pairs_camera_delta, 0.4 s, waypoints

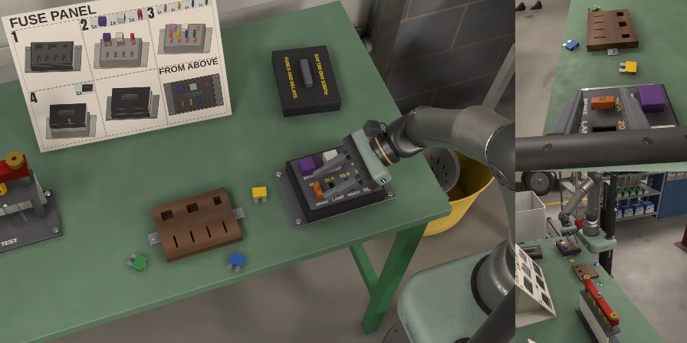R 133 24 1462, -83 49 27, -33 -81 48, 42. Camera 2161, 2 -52 -86

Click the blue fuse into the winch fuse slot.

position x=-18 y=-9 z=-39 rotation rx=+17.2 ry=-10.4 rz=-10.1
